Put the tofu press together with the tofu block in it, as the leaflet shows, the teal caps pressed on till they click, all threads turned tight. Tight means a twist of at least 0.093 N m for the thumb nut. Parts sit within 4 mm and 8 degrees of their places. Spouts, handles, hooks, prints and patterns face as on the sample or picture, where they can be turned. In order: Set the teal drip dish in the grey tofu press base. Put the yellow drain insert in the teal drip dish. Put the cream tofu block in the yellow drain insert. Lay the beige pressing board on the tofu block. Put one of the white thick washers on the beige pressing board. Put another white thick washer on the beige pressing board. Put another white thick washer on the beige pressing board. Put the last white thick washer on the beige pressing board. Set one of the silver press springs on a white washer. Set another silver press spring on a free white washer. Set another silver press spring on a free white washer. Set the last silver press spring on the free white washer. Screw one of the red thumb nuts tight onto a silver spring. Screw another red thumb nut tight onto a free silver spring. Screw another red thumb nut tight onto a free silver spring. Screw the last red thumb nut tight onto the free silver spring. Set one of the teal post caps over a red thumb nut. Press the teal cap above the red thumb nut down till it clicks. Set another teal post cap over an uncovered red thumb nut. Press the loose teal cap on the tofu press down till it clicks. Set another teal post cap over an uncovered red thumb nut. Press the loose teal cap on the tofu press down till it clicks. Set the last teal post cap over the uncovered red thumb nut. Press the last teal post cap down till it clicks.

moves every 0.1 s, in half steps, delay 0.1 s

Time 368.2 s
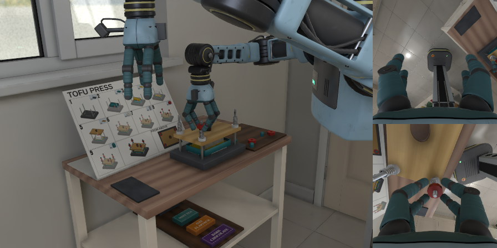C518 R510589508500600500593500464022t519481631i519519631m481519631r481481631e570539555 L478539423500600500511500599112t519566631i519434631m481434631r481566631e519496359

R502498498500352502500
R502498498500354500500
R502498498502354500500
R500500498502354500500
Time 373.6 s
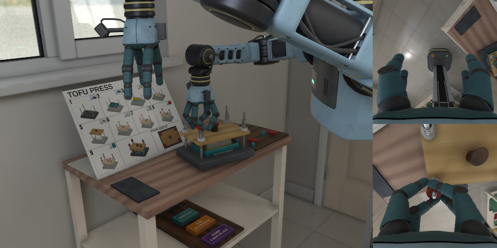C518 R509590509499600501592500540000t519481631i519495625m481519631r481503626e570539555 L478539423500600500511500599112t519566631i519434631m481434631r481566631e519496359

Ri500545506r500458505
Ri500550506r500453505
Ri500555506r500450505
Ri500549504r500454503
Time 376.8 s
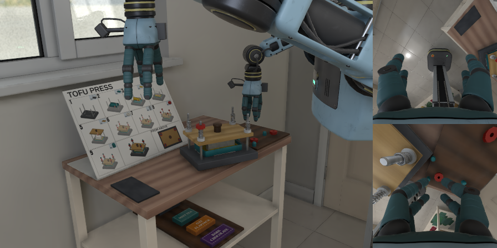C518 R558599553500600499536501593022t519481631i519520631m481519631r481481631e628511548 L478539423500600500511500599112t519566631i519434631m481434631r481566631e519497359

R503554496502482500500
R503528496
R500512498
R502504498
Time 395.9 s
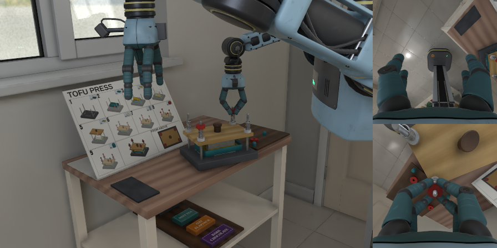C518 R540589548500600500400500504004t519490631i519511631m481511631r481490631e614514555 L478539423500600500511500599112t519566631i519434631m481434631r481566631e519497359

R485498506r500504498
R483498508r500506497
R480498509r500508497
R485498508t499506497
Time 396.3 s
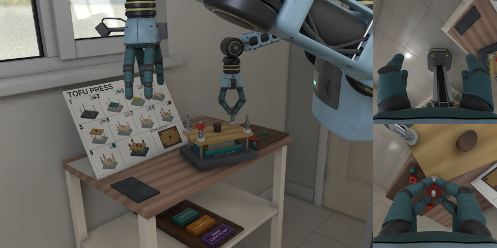C518 R538589549500600500400500504004t519489632i519509630m481509631r481488631e612515556 L478539423500600500511500599112t519566631i519434631m481434631r481566631e519497359

R489498504
Rt499506498
R496498499
hold
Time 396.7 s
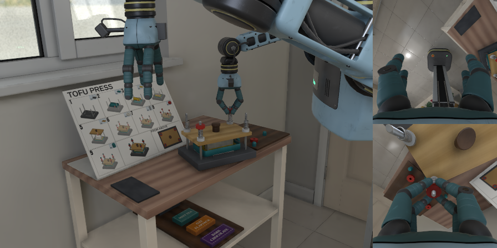C518 R537589550500600500400500504004t519489631i519509630m481509631r481488631e611515556 L478539423500600500511500599112t519566631i519434631m481434631r481566631e519497359

hold
R487498504
R481498507
R472498512i500498499m500498499r500506498
R470498512
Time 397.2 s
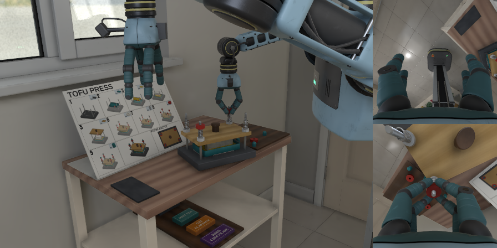C518 R536589550500600500400500505004t519489631i519509630m481509631r481489631e609516557 L478539423500600500511500599112t519566631i519434631m481434631r481566631e519497359

R468498513t500505498
R468498513
R465498515
R465498517
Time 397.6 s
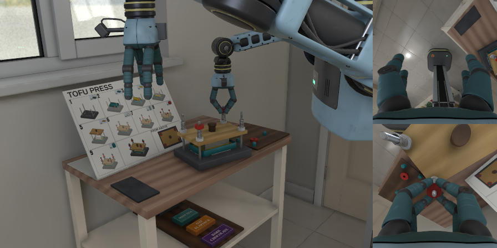C518 R531589553500600500400500504004t519489631i519509631m481509631r481489631e605519558 L478539423500600500511500599112t519566631i519434631m481434631r481566631e519497359

R465498517
R465498517
R469498516
R476498515
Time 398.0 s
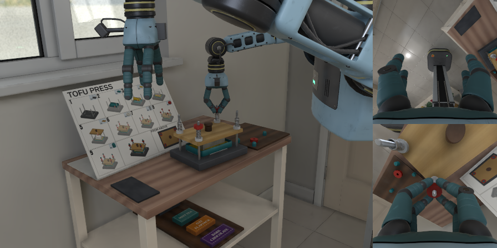C518 R525589555500600500400500504004t519490631i519510631m481510631r481489631e601522559 L478539423500600500511500599112t519566631i519434631m481434631r481566631e519497359

hold
R493496505
R500496500
R502498498
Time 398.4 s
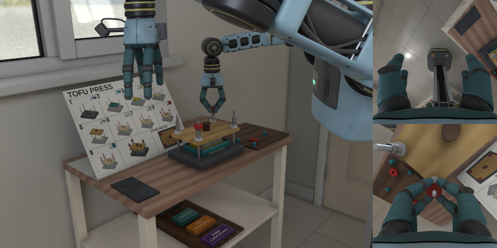C518 R522589557500600500400500504004t519490631i519510631m481510631r481489631e598523560 L478539423500600500511500599112t519566631i519434631m481434631r481566631e519497359

R504498499
hold
hold
hold
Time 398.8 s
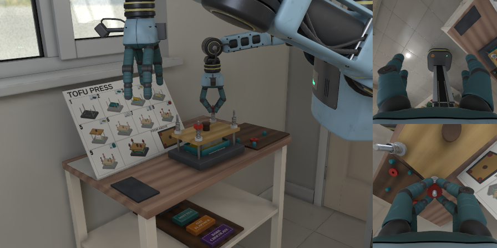C518 R523589557500600500400500504004t519490631i519510631m481510631r481490631e599523560 L478539423500600500511500599112t519566631i519434631m481434631r481566631e519497359

R502498498500544500500
R502498500500588500500
R502498500500624500500
R502498498500636500500
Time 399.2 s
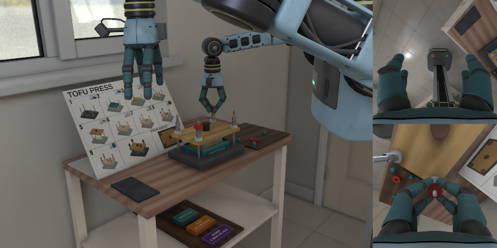C518 R523589557500600500405500531004t519490631i519510631m481510631r481490631e599523559 L478539423500600500511500599112t519566631i519434631m481434631r481566631e519497359

R502498498500640500500
R502498498500642500500
R502498500500642500500
R502498500502642500500
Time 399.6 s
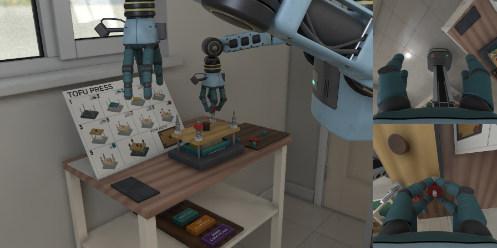C518 R523589557500600500454500589004t519490631i519510631m481510631r481490631e599523559 L478539423500600500511500599112t519566631i519434631m481434631r481566631e519497359

R502498500502642500500
R502498498500642500500
R502498498500642500500
R502498498500642500500e498506502
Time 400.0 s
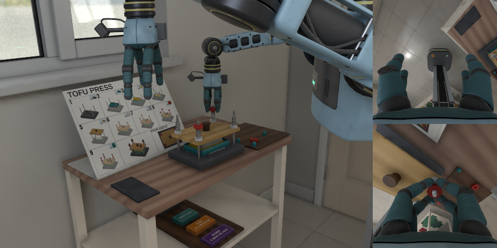C518 R523589557500600500531500595004t519490631i519510631m481510631r481490631e599523559 L478539423500600500511500599112t519566631i519434631m481434631r481566631e519497359

R502498500500642500500
R502498500500642500500
R502498500500642500500
R502498498502642500500
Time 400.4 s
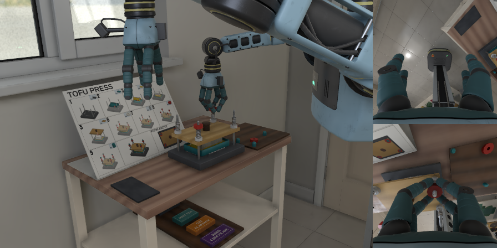C518 R523589557500600500589500545004t519490631i519510631m481510631r481490631e599523559 L478539423500600500511500599112t519566631i519434631m481434631r481566631e519497359

R502498498502642500500
R502498500500640500500
R502498500500640500500
R502498500500642500500
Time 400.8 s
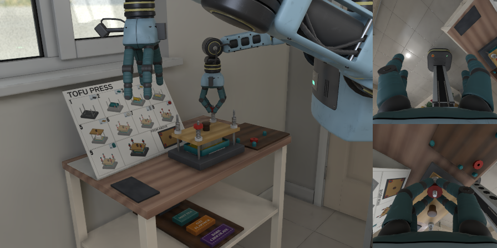C518 R523589557500600500595500468004t519490631i519510631m481511631r481490631e599523559 L478539423500600500511500599112t519566631i519434631m481434631r481566631e519497359

R502498498500642500500i501496499m501496499r501504498
R502498498500642500500i501496499m501495499r501504498
R502498498500642500500t499503499i501496499m501495498r501504498
R502498498500642500500i501495499m501495498r501504499
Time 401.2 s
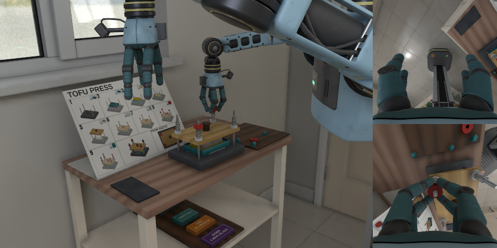C518 R523589557500600500544500410004t519491631i519511631m481511631r481490630e599522559 L478539423500600500511500599112t519566631i519434631m481434631r481566631e519497359

R502498498500642500500e498510502 Le498502502
R502498498500642500500
R502498498500642500500
R502498498500634500500t500503499i501497499m501496499r501502499
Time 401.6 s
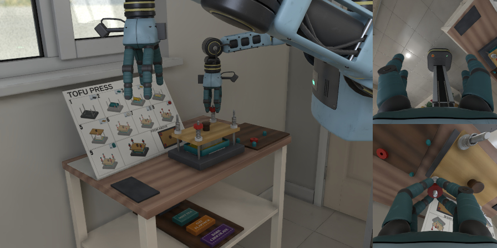C518 R523589557500600500467500405004t519490631i519510632m481511631r481491631e599523559 L478539423500600500511500599112t519566631i519434631m481434631r481566631e519497359

R502498498500598500500t500501500i500499500m500499500r500501500
Rt500499500i500501500m500501500r500499500
Rt500497500i500503500m500503500r500497500
Rt500495500i500505500m500505500r500495500
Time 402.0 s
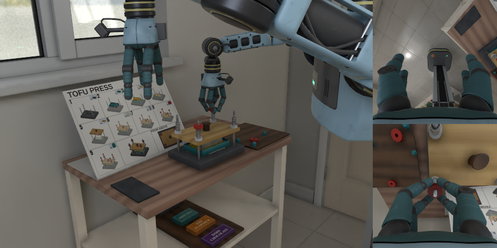C518 R523589557500600500425500434006t519489631i519511632m481512632r481490631e599523560 L478539423500600500511500599112t519566631i519434631m481434631r481566631e519497359

Rt500491500i500509500m500508500r500490500
Rt500493500i500509499r500493500
Rt500497499i500504499m500503499
hold
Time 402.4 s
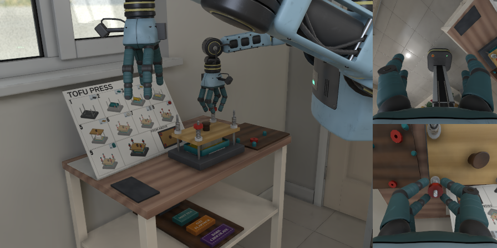C518 R523589557500600500424500435022t519481631i519519631m481519632r481482631e599523560 L478539423500600500511500599112t519566631i519434631m481434631r481566631e519497359

Ri500499500
R502498498500494500500
R502498498500456500500
R502498498500410500500
R500498498500374500500
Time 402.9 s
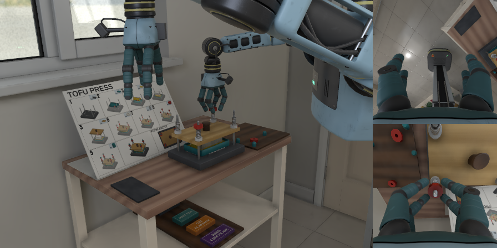C518 R523589557500600500428500431021t519482630i519519631m481519631r481481631e599523559 L478539423500600500511500599112t519566631i519434631m481434631r481566631e519497359

R502498498500360500500
R502498498500354500500
R502498498500352500500
R502498498500352502500
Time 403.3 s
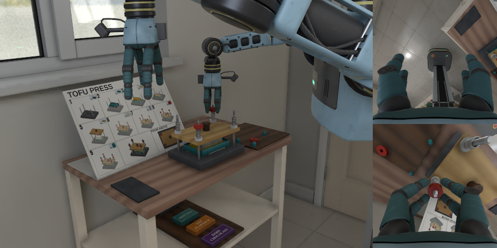C518 R523589557500600500492500400021t519482630i519519631m481519631r481481631e599523559 L478539423500600500511500599112t519566631i519434631m481434631r481566631e519497359

R503498496500352502500
R503498496502352500500
R503498496502352500500
R500498498502352500500
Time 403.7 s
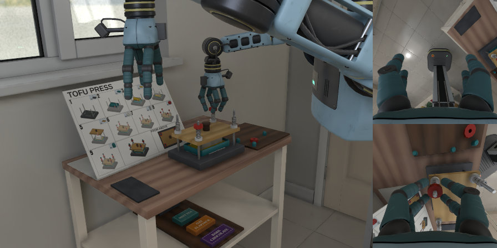C518 R523589557500600500568500427021t519482630i519519631m481519631r481481631e599523559 L478539423500600500511500599112t519566631i519434631m481434631r481566631e519497359

R500498498500352500500
R500498498500352500500
R503498496500352500500
R503498496500352500500
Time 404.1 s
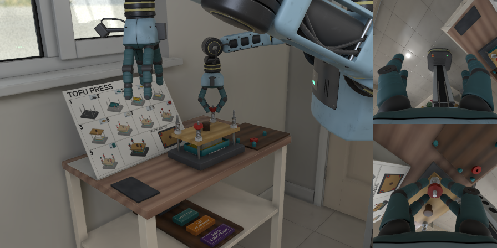C518 R523589557500600500600500500021t519482630i519519631m481519631r481481631e599523560 L478539423500600500511500599112t519566631i519434631m481434631r481566631e519497359

R502498498500352502500
R502498498500352502500
R502498498500352500500e502506502
R503498496500352500500 Le502494502
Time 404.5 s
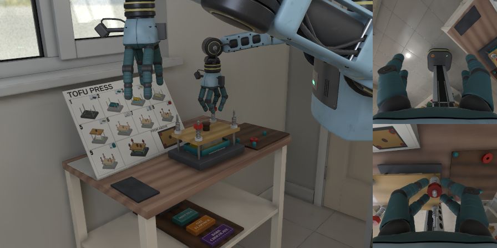C518 R523589557500600500568500574021t519482630i519519631m481519631r481481631e599522559 L478539423500600500511500599112t519566631i519434631m481434631r481566631e519497359

R503498496500352500500
R502498498500352500500
R502498498500352500500
R502498498500352500500
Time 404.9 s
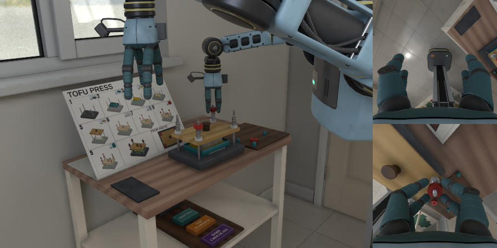C518 R523589557500600500492500600021t519482630i519519631m481519631r481481631e599523559 L478539423500600500511500599112t519566631i519434631m481434631r481566631e519496359

R502498498500352500500
R502498498500352500500
R502498498500358500500t500503500i500495500m500496500r500505500e500506502
R502498498500386500500
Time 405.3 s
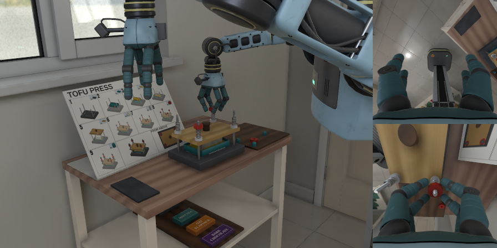C518 R523589557500600500421500561021t519482630i519519631m481519631r481481631e599522559 L478539423500600500511500599112t519566631i519434631m481434631r481566631e519496359

R501498496500422500500t500503501i500495500
R501498496500458500500t500503501i500495500m500496500r500505500
Rt500504500i500495500m500496500r500505500
R502498498t500505500i500495500m500496500r500505500
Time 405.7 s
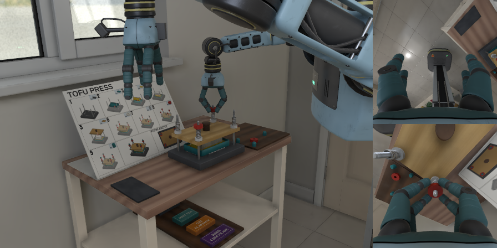C518 R523589557500600500401500514012t519485631i519513631m481515631r481486631e599523559 L478539423500600500511500599112t519566631i519434631m481434631r481566631e519496359

Rt500505500i500495500m500499500r500505500
Rt500505500i500499500m500501500r500501500
Rt500501499i500497498m500497499r500503498
R502498498500524500500t500502498i500493497m500493498r500506497
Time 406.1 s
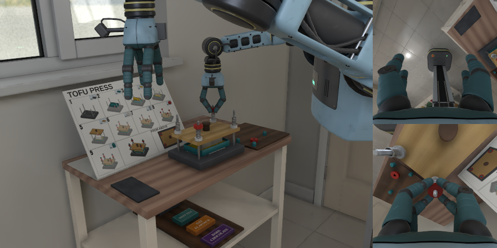C518 R523589557500600500401500511005t519490632i519511632m481514631r481489632e599523559 L478539423500600500511500599112t519566631i519434631m481434631r481566631e519496359

R502498498500566500500
R502498498500604500500i500494498m500494498r500504499
R502498498500628500500m500496498
R502498498500638500500
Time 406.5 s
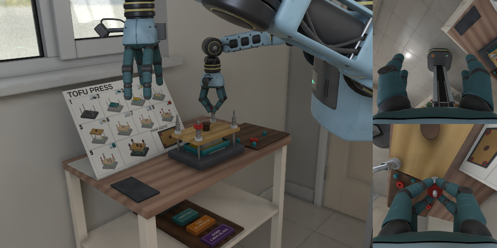C518 R523589557500600500411500546002t519490630i519509631m481512631r481491631e599523559 L478539423500600500511500599112t519566631i519434631m481434631r481566631e519496359

R502498498500640500500r500504498
R502498498502642500500m500496499
R502498498502642500500
R504498499502642500500
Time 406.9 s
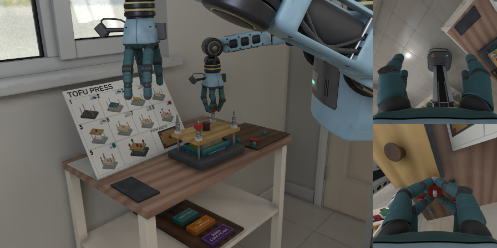C518 R523589557500600500469500595002t519490630i519508631m481512630r481491630e599523559 L478539423500600500511500599112t519566631i519434631m481434631r481566631e519496359

R504498499500642500500
R504498499500642500500
R502498498500642500500
R503498496500642500500
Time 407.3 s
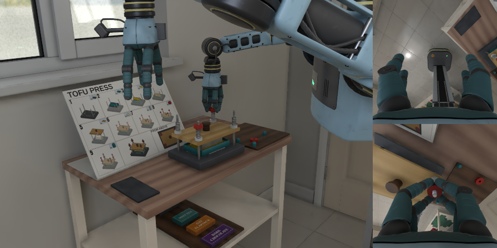C518 R523589557500600500546500589001t519490630i519508630m481511630r481491630e599523559 L478539423500600500511500599112t519566631i519434631m481434631r481566631e519496359

R503498496500642500500e500508502
R503498496500642500500
R503498496502640500500
R503498496502640500500
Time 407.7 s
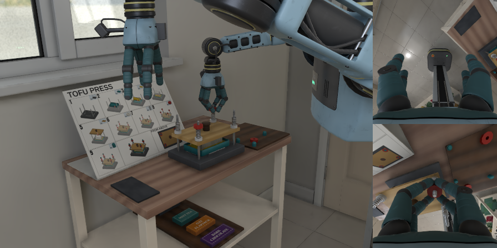C518 R523589557500600500595500530001t519490630i519507630m481511630r481491630e599523559 L478539423500600500511500599112t519566631i519434631m481434631r481566631e519496359

R503496496500642500500
R502498498500642500500
R502498498500642500500
R502498498500642500500
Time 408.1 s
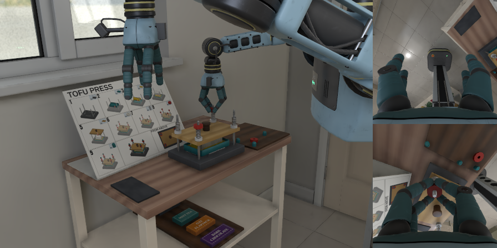C518 R523589557500600500589500454001t519490630i519507630m481511630r481491630e599523559 L478539423500600500511500599112t519566631i519434631m481434631r481566631e519496359

R502498498500642500500
R502498498500642500500
R502498498500642500500
R502498498500642500500
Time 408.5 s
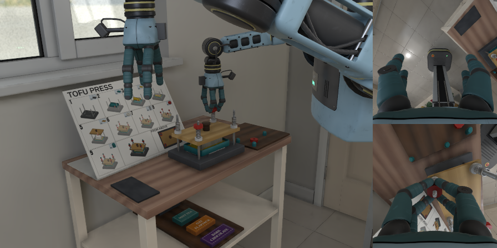C518 R523589557500600500529500404001t519490630i519507630m481511630r481491630e599523559 L478539423500600500511500599112t519566631i519434631m481434631r481566631e519496359

R502498498500642500500
R502498498500642500500
R502498498500642500500
R502498498500618500500t500501500i500499499m500498499r500502499
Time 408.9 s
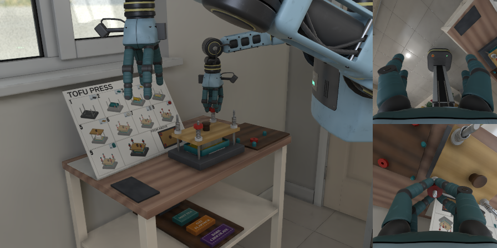C518 R523589557500600500453500412001t519490630i519507630m481511631r481491630e599523559 L478539423500600500511500599112t519566631i519434631m481434631r481566631e519496359

R502498498500576500500t500497501i500504500m500502500r500497500
Rt500492501i500509501m500506501r500492501
Rt500491501i500510501m500507501r500490501
Ri500510501m500507501r500491501
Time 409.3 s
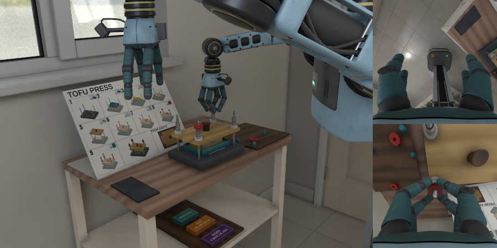C518 R523589557500600500420500439010t519486631i519512631m481514631r481487631e599522559 L478539423500600500511500599112t519566631i519434631m481434631r481566631e519496359

Ri500505500m500504500r500495500
Rm500501500r500498500
hold
R503498496500478500500
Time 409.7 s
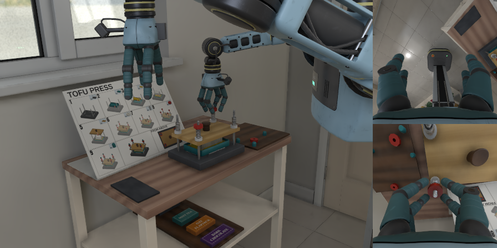C518 R523589557500600500420500440022t519481631i519519631m481519631r481481631e599522559 L478539423500600500511500599112t519566631i519434631m481434631r481566631e519496359

R503498496500438500500
R502498498500400500500e500508500 Le498500502
R502498498500378500500
R502498498500370500500
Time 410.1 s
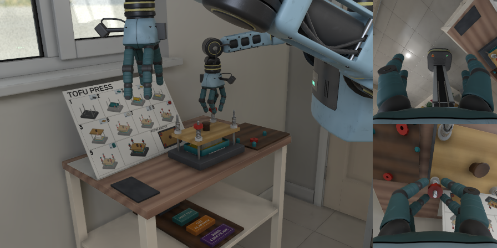C518 R523589557500600500445500416022t519481631i519519631m481519631r481481631e599523559 L478539423500600500511500599112t519566631i519434631m481434631r481566631e519496359

R502498498500368500500
R502498498500368500500
R500498498502368500500
R502498498502366502500
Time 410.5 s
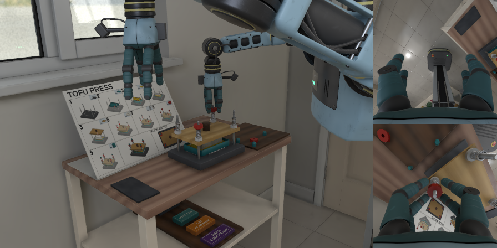C518 R523589557500600500515500401022t519481631i519519631m481519631r481481631e599523559 L478539423500600500511500599112t519566631i519434631m481434631r481566631e519496359

R502498498500366502500
R502498498500366500500
R502498498500366500500
R501498496502366500500
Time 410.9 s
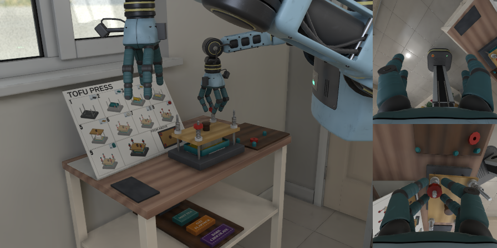C518 R523589557500600500578500438022t519481631i519519631m481519631r481481631e599523559 L478539423500600500511500599112t519566631i519434631m481434631r481566631e519496359

R502498498500366500500
R502498498500368500500
R502498498500368500500
R502498498500366500500
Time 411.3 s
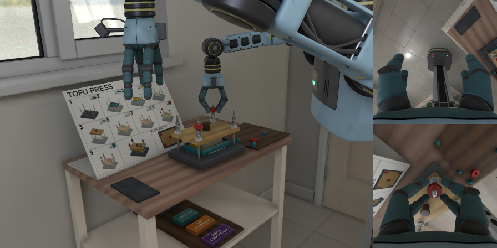C518 R523589557500600500600500507022t519481631i519519631m481519631r481481631e599523559 L478539423500600500511500599112t519566631i519434631m481434631r481566631e519496359

R503498496500366502500
R502498498500382502500t500506500i500495500m500494500r500505500
R502498498500412502500
R502498498500446500500t500506500i500495500m500494500r500505500
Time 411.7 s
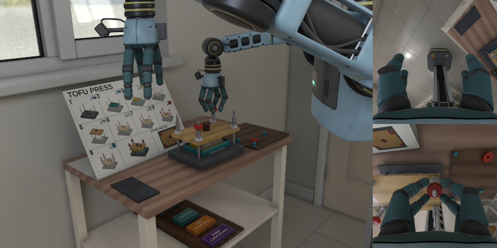C518 R523589557500600500571500570017t519484631i519517631m481516631r481483631e599522559 L478539423500600500511500599112t519566631i519434631m481434631r481566631e519496359

R501498496500472500500t500506500i500495500m500494500r500505500
Rt500504500i500495500m500494500r500505500
R502498498t500500499i500495500m500494500r500505500
Ri500499500m500499500r500505500
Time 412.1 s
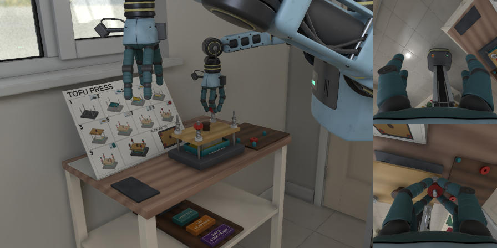C518 R523589557500600500558500582007t519489632i519512631m481511632r481488631e599522559 L478539423500600500511500599112t519566631i519434631m481434631r481566631e519496359

Rt500503499i500498499m500497498r500502499
R502498498502508500500t499507498i500495497m500494497r500505497
R502500498502540500500
R502498498500578500500t500505499i500495498r500505498
